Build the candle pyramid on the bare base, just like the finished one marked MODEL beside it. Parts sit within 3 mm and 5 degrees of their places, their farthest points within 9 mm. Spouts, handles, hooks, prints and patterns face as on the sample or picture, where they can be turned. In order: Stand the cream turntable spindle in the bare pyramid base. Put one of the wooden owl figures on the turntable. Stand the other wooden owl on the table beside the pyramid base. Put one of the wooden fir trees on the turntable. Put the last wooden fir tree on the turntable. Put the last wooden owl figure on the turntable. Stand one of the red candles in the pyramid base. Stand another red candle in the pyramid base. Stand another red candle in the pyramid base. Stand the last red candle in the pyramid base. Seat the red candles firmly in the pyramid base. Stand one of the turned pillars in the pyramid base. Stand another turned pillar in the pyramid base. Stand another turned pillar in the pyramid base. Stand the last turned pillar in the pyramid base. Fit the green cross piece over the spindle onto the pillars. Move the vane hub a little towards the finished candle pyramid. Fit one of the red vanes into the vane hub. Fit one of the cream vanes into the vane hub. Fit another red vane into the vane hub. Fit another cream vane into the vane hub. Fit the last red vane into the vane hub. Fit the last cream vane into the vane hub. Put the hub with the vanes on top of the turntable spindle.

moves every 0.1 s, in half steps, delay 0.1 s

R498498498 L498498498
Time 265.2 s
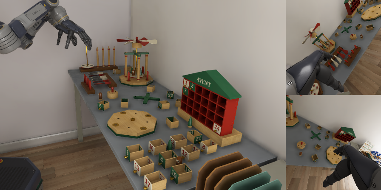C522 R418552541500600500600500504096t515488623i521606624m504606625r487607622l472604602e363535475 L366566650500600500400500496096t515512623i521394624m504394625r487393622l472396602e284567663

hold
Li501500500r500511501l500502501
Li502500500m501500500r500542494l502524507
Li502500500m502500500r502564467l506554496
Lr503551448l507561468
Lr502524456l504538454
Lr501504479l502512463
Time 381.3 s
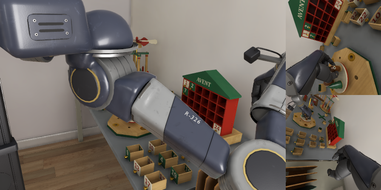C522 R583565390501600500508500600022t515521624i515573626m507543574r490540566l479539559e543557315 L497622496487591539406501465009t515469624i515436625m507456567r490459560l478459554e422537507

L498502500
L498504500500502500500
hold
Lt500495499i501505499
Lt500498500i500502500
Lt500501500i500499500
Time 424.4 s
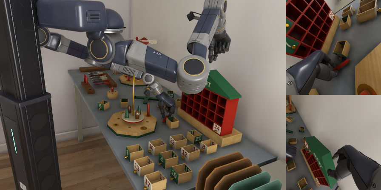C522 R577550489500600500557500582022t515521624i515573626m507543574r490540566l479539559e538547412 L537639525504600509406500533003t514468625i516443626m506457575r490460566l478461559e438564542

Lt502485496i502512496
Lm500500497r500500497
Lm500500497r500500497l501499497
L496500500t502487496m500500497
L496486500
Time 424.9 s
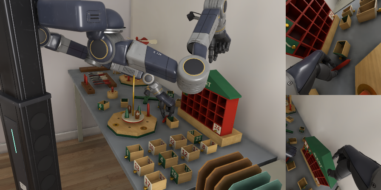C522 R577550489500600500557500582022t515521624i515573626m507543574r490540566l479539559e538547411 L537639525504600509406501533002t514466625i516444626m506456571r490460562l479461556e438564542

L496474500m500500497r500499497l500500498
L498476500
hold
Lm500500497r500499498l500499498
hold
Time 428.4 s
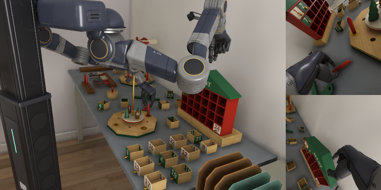C522 R577550489500600500557500582022t515521624i515573626m507543574r490540566l479539559e538546411 L512636558502600506411499545012t515472625i516434626m507457569r490459561l478460555e415567559

L496466496m500500502r500500502l500500502
L496480496m500500502r500500502
L498492500m500500502r500500502
Lm500500502l501500501
Lr500501501l501500501
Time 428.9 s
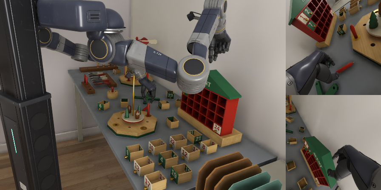C522 R577550489500600500557500582022t515521624i515573626m507543574r490540566l479539559e538547411 L512630558502600506411499545015t515474625i515432626m507456573r490459565l478460558e413563562

L496494498502500500500t500501500
L493478491508500495500l500501501
L489464485517500491500
L484466479525502488500
L480476472529502484500e472474522
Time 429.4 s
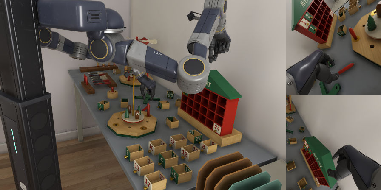C522 R577550489500600500557500582022t515521624i515573626m507543574r490540566l479539559e538547411 L511625556506599515411498545016t515475625i515432626m507456574r490460566l478461560e410561565

L480488468529502482500e475478518
L480498468529502482500
L480504468531502484500
L480508470531502482500
L482524473529500482500
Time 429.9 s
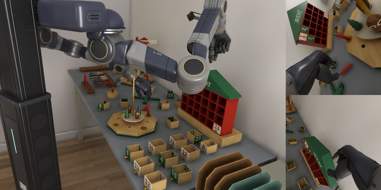C522 R577550489500600500557500582022t515521624i515573626m507543574r490540566l479539559e538547411 L507623549522588542412499547016t515475625i515432626m507456574r490460566l478461560e403559568

L484544475529500484500
L487548481523502488500
L491540489515500491500
L494522496508500495500
hold
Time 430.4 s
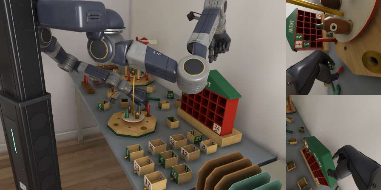C522 R577550489500600500557500582022t515521624i515573626m507543574r490540566l479539559e538547411 L504633544531575558412500547016t515475625i515432626m507456574r490460566l478461560e396578559

hold
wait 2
L503512510
L508526521e512496499
L510528523
L509524519t500494500i500506500
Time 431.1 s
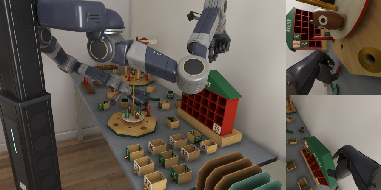C522 R577550489500600500557500582022t515521624i515573626m507543574r490540566l479539559e538547411 L505636546531574559412500547016t515475625i515432626m507456574r490460566l478461560e396579558

L505514510i500507500
L500504504t500494500i500507500
Lt500494499i501508499
Lt500494499i501508499
Lt500495500i501508500
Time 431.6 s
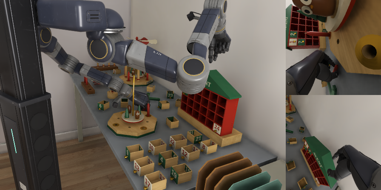C522 R577550489500600500557500582022t515521624i515573626m507543574r490540566l479539559e538547411 L507639549532574559412500547006t515469625i515438626m507456574r490460566l478461560e397579558

Lt500499500
Lt501497499i501506498
Lt502492497i502509496m500500498r500499498l501499498
Lt502488496i503513494m500500497r500500497
Lt501490497m500500497r500500497l501500497
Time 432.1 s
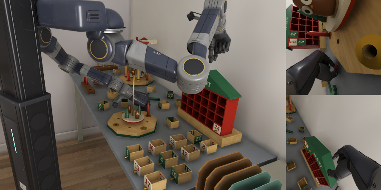C522 R577550489500600500557500582022t515521624i515573626m507543574r490540566l479539559e538547411 L507639549532574559412501547002t515466624i516442627m507456574r490460565l479461559e397579558

Lt500489497i502515495m500500497r500500497l501500498
Li502514495m500500497r500500497l500500498
L496502502t501488496i502515495m500500497r500500497l500500498
L496490502t502486495i503516494m500500497r500500497l500500498
L496474500m500500497l500499498
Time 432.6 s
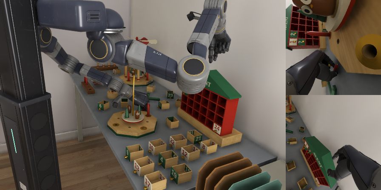C522 R577550489500600500557500582022t515521624i515573626m507543574r490540566l479539559e538547411 L507639549532574559412501547001t515465624i516442626m507456569r490460561l479460555e397579558

L498464500t501488496i502514495m500500497r500499497l500499498
L498462500t501493498i501510497m500500497l500499498
L498466498t501494499i501508498m500499498
L498474498r499498500
L498484500
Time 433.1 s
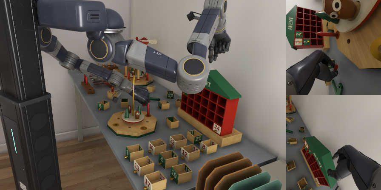C522 R577550489500600500557500582022t515521624i515573626m507543574r490540566l479539559e538547411 L507631549532574559412500547002t515466624i516442626m507456564r490459557l478459552e398575561

Lm500500501
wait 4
L498500500
hold
L498500500
hold
hold
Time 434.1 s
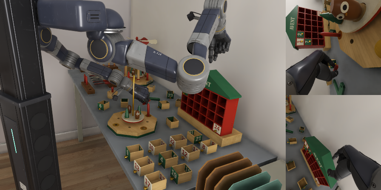C522 R577550489500600500557500582022t515521624i515573626m507543574r490540566l479539559e538547411 L507630549532574559412500547003t515466625i516442626m507455565r490458558l478459552e398574562

L492472495492498505500
L487444491483494509500
L483430489475492512500t500491497
L477430486469492516500t500492497e510428533
L475440484467490515500e506434527
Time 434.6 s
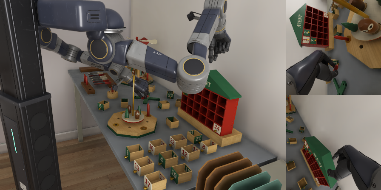C522 R577550489500600500557500582022t515521624i515573626m507543574r490540566l479539559e538547411 L504619547523584548410500543002t515466624i516442626m507455565r490458558l478459552e399565566

L477456482467490515500t501490497i501510496e499458516
L477474484467490515500t501492498i501509497m500500499r500500499
L475488486465492515500t501493498i501508497
L477494486465492513500
L477498486465490513500t501492498i501507498m500500501
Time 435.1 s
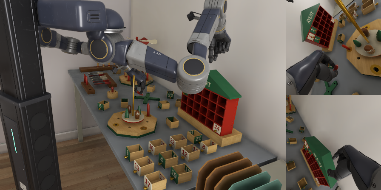C522 R577550489500600500557500582022t515521624i515573626m507543574r490540566l479539559e538547411 L497611542507598520406499535002t515466624i516443626m507455564r490458557l478459552e398555571

L475500484465490511500r500500501
L475498484465490511500
L475498486465490511500e484516497
L475500486465490511500e484518495
L475502486465490509500e481524492
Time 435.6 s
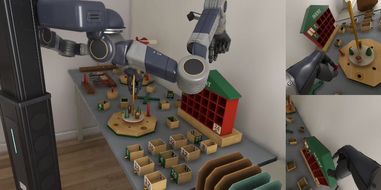C522 R577550489500600500557500582022t515521624i515573626m507543574r490540566l479539559e538547411 L491611536496599487404499526002t515466624i516442626m507455565r490458558l478459552e393559570

L475502484465492509500
L475502486465490509500
L475504486463490507500
L473512486463490507500
L473518486465490505500
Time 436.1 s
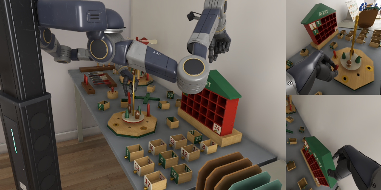C522 R577550489500600500557500582022t515521624i515573626m507543574r490540566l479539559e538547411 L484611531491588454402499518002t515466624i516442626m507455565r490458558l478459552e387568567

L473524486465492505500
L475528486467492506500e480538474
L481526486474492504500e484530479
L487520491482494503500
L492510495490498501500
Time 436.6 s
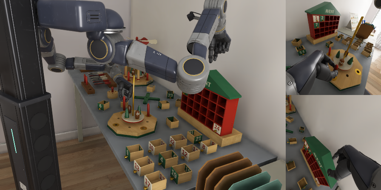C522 R577550489500600500557500582022t515521624i515573626m507543574r490540566l479539559e538547411 L479618526492571430401498510002t515466624i516442626m507455565r490458558l478459552e380579560

hold
hold
L496506502502500498500
L494512502502500496500
L496514500
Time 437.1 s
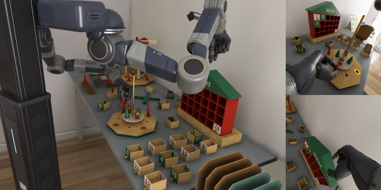C522 R577550489500600500557500582022t515521624i515573626m507543574r490540566l479539559e538547411 L478619526492569428400499510002t515466624i516442626m507455565r490458558l478459552e379581558

L498512500
L498508500
Li502509497l500500501
Lt500491498i502511497m500500499r500500499l501500500
L496502500500500500500t500489497i502512496l500499499
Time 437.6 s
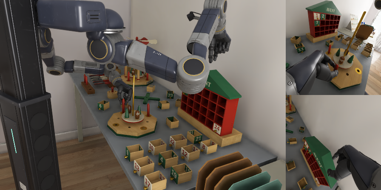C522 R577550489500600500557500582022t515521624i515573626m507543574r490540566l479539559e538547411 L478621526493569428400500509002t516466624i516442626m507455565r490458558l478459552e379582557

Lt500486496i502515495m500500498r500499498
L496504498t501482494i503518493
L496508498t501481493i503519492
L496510498t501481493
L496510498
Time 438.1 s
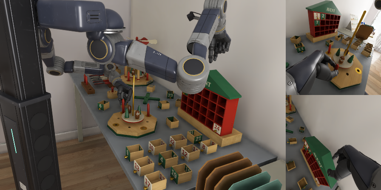C522 R577550489500600500557500582022t515521624i515573626m507543574r490540566l479539559e538547412 L478622526493569428400500509001t516465624i517443626m507455563r490457556l478458551e379582557

hold
hold
L496512498t500479492i503521491
L496516498t500478491i503523490
L496516500
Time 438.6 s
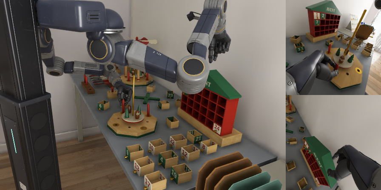C522 R577550489500600500557500582022t515521624i515573626m507543574r490540566l479539559e538547412 L478623526494569428400500509001t517465624i516443626m507455563r490457556l478458551e379583556

hold
hold
Li502524489
L494508498
L496500500
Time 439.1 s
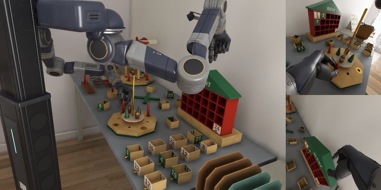C522 R577550489500600500557500582022t515521624i515573626m507543574r490540566l479539559e538547412 L478623526494569427400500509001t518465624i518443626m507455563r490457556l478458551e379583556

L496494500t499483494i501518493
L498494500500500498500t500494498i500506498
Lt502501500i501499500
Lt502502500i502498500
Lt502503500i501497500
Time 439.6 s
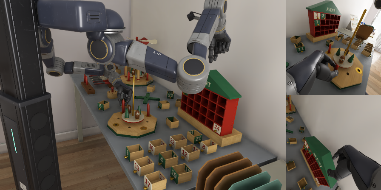C522 R577550489500600500557500582022t515521624i515573626m507543574r490540566l479539559e538547412 L478623526494569428400501509004t517467624i517441626m507455563r490457556l478458551e379583556

Li500497500
Lt500502500
Lt499500500i499498500m500501505r500500503l500500502
L498496502t498502500i498496499m500500506r500502506l501502505
L499486514t498506500i498494499m499500506r500501504l501503505
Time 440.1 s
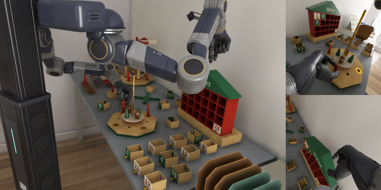C522 R577550489500600500557500582022t515521624i515573626m507543574r490540566l479539559e538547411 L478622526494569428400501509007t517469624i517437626m507456566r490457558l478458552e379583556

L500474526m499500506r500503504l501502505e505478516
L500472528t499504500m500500502r500502504l500500503
L498476524m500500502l500500502
L497486514m500500502l500500502
L498494504i499500500m500501503r500499502
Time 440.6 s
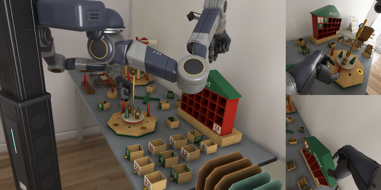C522 R577550489500600500557500582022t515521624i515573626m507543574r490540566l479539559e538547411 L479616533494569428400501509016t516475624i516432625m506456572r490460565l478461558e380579559

Lm500500502
Lm500500501
L498496500
L498474498504500500500t500494499i501506499m500500499r500500499l501500499
L496456494510500499500t499498500i500502500m500500501r500501500l501500500
L495462490522500498500t500492498i501508498m500500499r500500499l501500499
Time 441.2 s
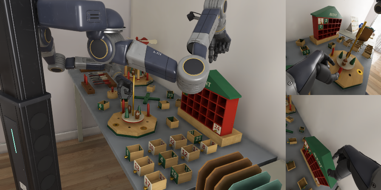C522 R577550489500600500557500582022t515521624i515573626m507543574r490540566l479539559e538547411 L479614533494570428400501509015t515474624i515432625m506456574r490460566l478461559e380578560

L495480486532500496500t500502500i500499500m500500501r500500501l500500501
L497492484536500497500t500502501e492466521
L497496484536500497500i499496501e496464522
L495496482536500497500e498466520
L495496482537498495500r500500499e503466518
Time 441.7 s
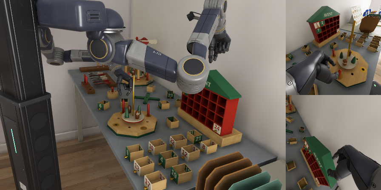C522 R577550489500600500557500582022t515521624i515573626m507543574r490540566l479539559e538547411 L478609530496587451400500510013t515473624i516434625m506456575r490460567l479461560e377570565

L495496482537500495500
L495498482536500497500
L495500482534500497500
L495498484532500496500
L497498488526498498500
